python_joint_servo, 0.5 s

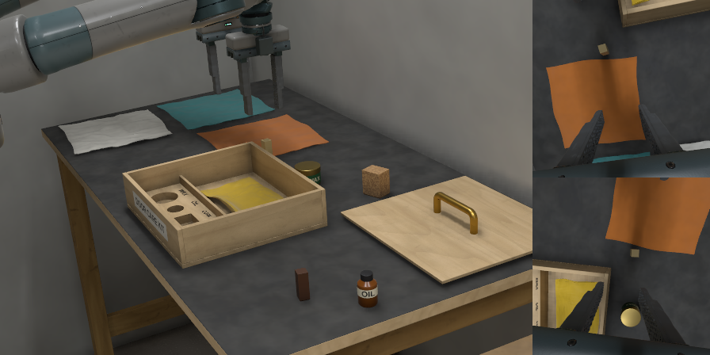R joints 103 22 -107 84 -77 80 -29, 676 -106 157, 0 0 -100, 100 -4 0, 60. L joints 102 20 -106 81 103 -80 -33, 682 84 157, 0 0 -100, -100 4 0, 60. Torso joints 723. Base. Camera -74 -1775 741, 38 85 -38, 90 -44 -9
right.servo_j([1.797, 0.391, -1.864, 1.465, -1.339, 1.392, -0.512])
right.gripper.move(0.060)
left.servo_j([1.786, 0.340, -1.850, 1.417, 1.801, -1.398, -0.581])
left.gripper.move(0.060)
torso.move(0.723)
base.move(0.000, 0.000, 0.000)

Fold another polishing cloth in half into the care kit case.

right.servo_j([1.685, 0.156, -1.857, 1.121, -1.356, 1.374, -0.595])
left.servo_j([1.695, 0.395, -1.866, 1.218, 1.765, -1.378, -0.829])
base.move(0.000, 0.000, 0.001)
